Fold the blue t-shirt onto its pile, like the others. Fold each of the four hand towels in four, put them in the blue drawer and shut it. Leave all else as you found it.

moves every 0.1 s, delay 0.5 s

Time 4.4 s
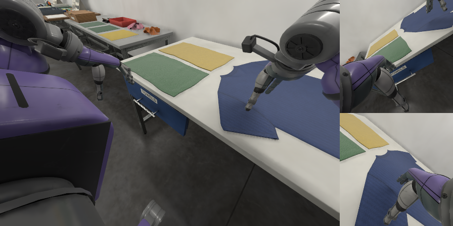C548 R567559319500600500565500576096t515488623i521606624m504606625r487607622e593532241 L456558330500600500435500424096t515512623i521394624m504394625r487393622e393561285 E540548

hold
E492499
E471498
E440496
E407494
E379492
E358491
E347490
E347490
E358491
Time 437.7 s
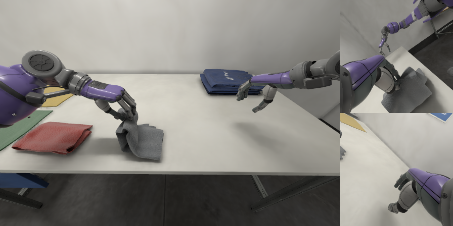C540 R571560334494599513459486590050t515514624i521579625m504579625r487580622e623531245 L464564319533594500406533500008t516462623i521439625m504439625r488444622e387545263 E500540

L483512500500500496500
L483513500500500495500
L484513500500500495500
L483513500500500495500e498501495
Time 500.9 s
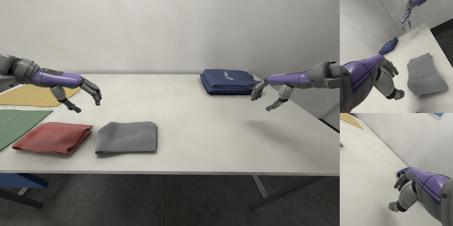C540 R586561337494599513459486590044t515517624i521576625m504576626r487576622e624526240 L430558330515598509416517449048t515485625i521422626m504422625r488421622e380539250 E500540

L505496508500488501500
L503497505500492501500
hold
hold
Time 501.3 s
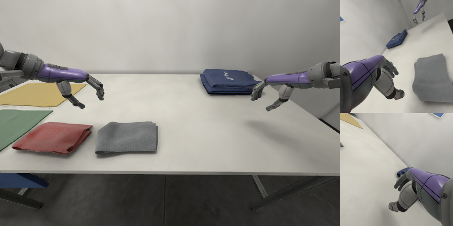C540 R586561337494599513459486590044t515517624i521576625m504576626r487576622e624526240 L432556334511599510428515432047t515484625i521422626m504422625r488422622e380538252 E500540

E502500
E517500
E544500
E579500
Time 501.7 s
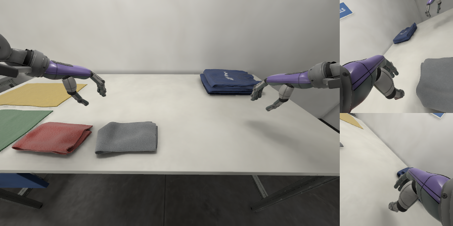C540 R586561337494599513459486590044t515517624i521576625m504576626r487576622e624526240 L434555336509599511436514424046t515484625i521423626m504422625r488422622e381537253 E500540

E610500
E631500
E639500
E634500
E614500
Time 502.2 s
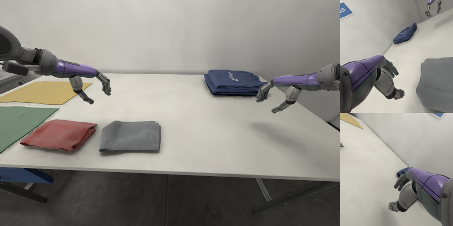C540 R596561328495599513468486594044t515517624i521576625m504576626r487576622e625526228 L445555342510599510429514431046t515484625i521423626m504422625r488422622e384537264 E506540

E582500
hold
hold
hold
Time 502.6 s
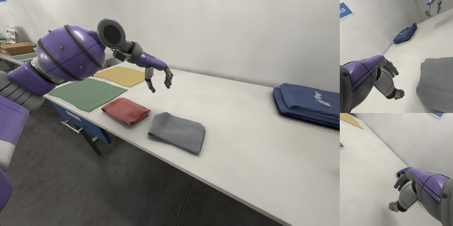C540 R630561274502599514513486598044t515517624i521576625m504576626r487576622e611526172 L501555355513599505405514470046t515484625i521423626m504422625r488422622e412537313 E532540

hold
hold
hold
hold
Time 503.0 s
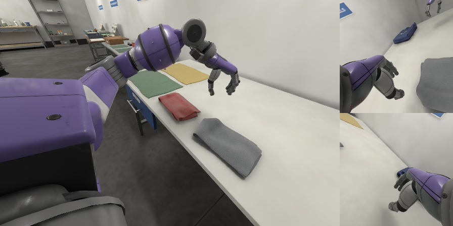C540 R637561217507599512552486584044t515517624i521576625m504576626r487576622e578526132 L553555344514599499402514512046t515484625i521423626m504422625r488422622e454537342 E557540

hold
B500501500
B500503500
B500505500
L500500501 B499507500
B499509500
B499510500
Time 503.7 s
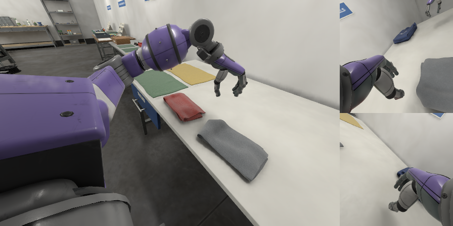C540 R637561215508599512553486583044t515517624i521576625m504576626r487576622e577526131 L554555343514599499402514513046t515484625i521423626m504422625r488422622e456537343 E557540

B500512500
B499514500
B499516500
B499517500
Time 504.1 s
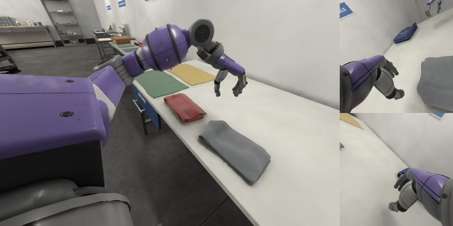C540 R637561215508599512553486583044t515517624i521576625m504576626r487576622e577526131 L554555343514599499402514513046t515484625i521423626m504422625r488422622e456537343 E557540

B499518500
B499520500
B499522500
B498524500
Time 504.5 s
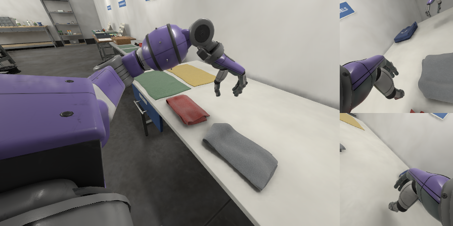C540 R637561215508599512553486583044t515517624i521576625m504576626r487576622e577526131 L554555343514599499402514513046t515484625i521423626m504422625r488422622e456537343 E557540

B498525500
B498526500
B498528500
B498529500
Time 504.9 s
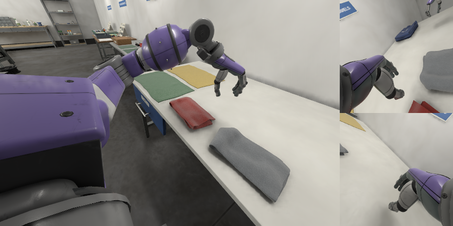C540 R637561215508599512553486583044t515517624i521576625m504576626r487576622e577526131 L554555343514599499402514513046t515484625i521423626m504422625r488422622e456537343 E557540

B498530500
B498532500
B498533500
B498534500
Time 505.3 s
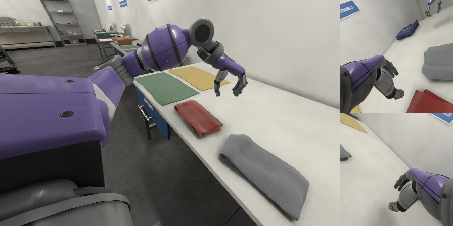C540 R637561215508599512553486583044t515517624i521576625m504576626r487576622e577526131 L554555343514599499402514513046t515484625i521423626m504422625r488422622e456537343 E557540

B498535500
B498536500
B498536500
B498537500
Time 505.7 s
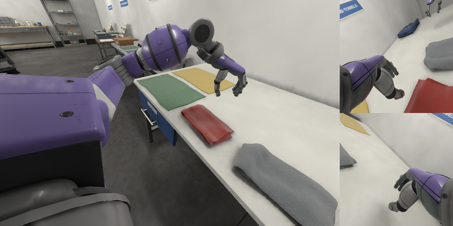C540 R637561215508599512553486583044t515517624i521576625m504576626r487576622e577526131 L554555343514599499402514513046t515484625i521423626m504422625r488422622e456537343 E557540

B497538500
B497539500
B497539500
B498541500
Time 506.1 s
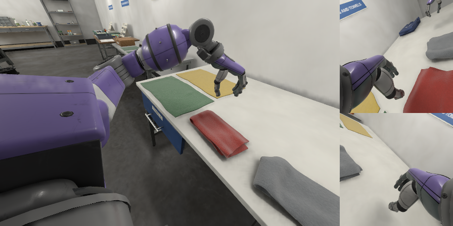C541 R637561215508599512553486583044t515517624i521576625m504576626r487576622e577526131 L554555343514599499402514513046t515484625i521423626m504422625r488422622e456537343 E557540

B498541500
B497542500
B497541500
B497541500
